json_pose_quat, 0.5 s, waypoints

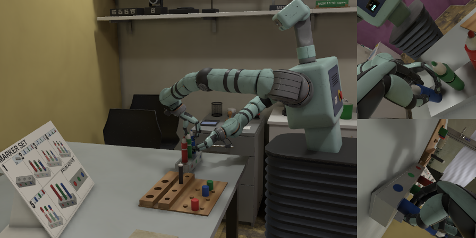R 530 50 66, 91 22 -34, -23 97 0, 20, tips 14 22 105, 20 54 105, 6 55 105. L 539 53 117, 1 0 -100, 94 35 0, 18, tips 13 -23 104, 20 -52 105, 5 -55 106. Base. Camera -230 1541 610, 48 -85 -24, -88 -48 -3
{"right": {"position": [0.530, 0.050, 0.066], "rotation": [0.570, -0.096, 0.813, 0.068], "gripper": 0.020, "thumb": [0.014, 0.022, 0.105], "index": [0.020, 0.054, 0.105], "middle": [0.006, 0.055, 0.105]}, "left": {"position": [0.539, 0.053, 0.117], "rotation": [0.004, 0.570, 0.822, 0.000], "gripper": 0.018, "thumb": [0.013, -0.023, 0.104], "index": [0.020, -0.052, 0.105], "middle": [0.005, -0.055, 0.106]}, "base": [0.000, 0.000, 0.000]}

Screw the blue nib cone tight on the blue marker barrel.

{"right": {"position": [0.531, 0.049, 0.066], "gripper": 0.005, "thumb": [0.015, 0.037, 0.101], "index": [0.019, 0.048, 0.104], "middle": [0.006, 0.049, 0.103]}, "left": {"position": [0.539, 0.051, 0.116], "rotation": [-0.002, 0.695, 0.719, 0.002], "gripper": 0.003, "thumb": [0.012, -0.038, 0.100], "index": [0.019, -0.047, 0.103], "middle": [0.005, -0.046, 0.103]}}
